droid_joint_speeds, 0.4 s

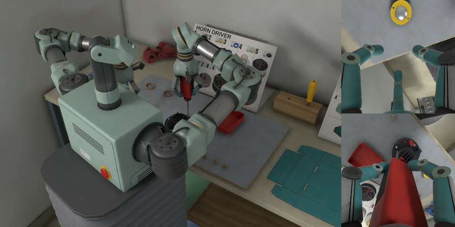R joints 94 0 -77 93 -132 130 117, 422 85 1053, 0 -1 -100, -33 94 -1, 41, tips 0 -28 144, 26 13 145, -25 13 145. L joints 98 78 -102 135 -124 103 -49, 329 355 945, 0 0 -100, 29 -96 0, 60, tips 0 38 147, 33 -19 147, -33 -19 147. Torso joints 372. Base. Camera -456 -784 1986, 51 57 -64, 71 -70 -5

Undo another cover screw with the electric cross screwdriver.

[-0.13, -0.23, 0.07, 0.17, -0.15, 0.10, 0.31, 0.82, 0.000, 0.000, 0.000, 0.000, 0.000, 0.000, 0.000, 0.000, 0.000, -0.01, -0.01, 0.00, 0.00, -0.01, -0.01, 0.01, 0.58, 0.000, 0.000, 0.000, 0.000, 0.000, 0.000, 0.000, 0.000, 0.000, 0.004, 0.000, 0.000, 0.000]
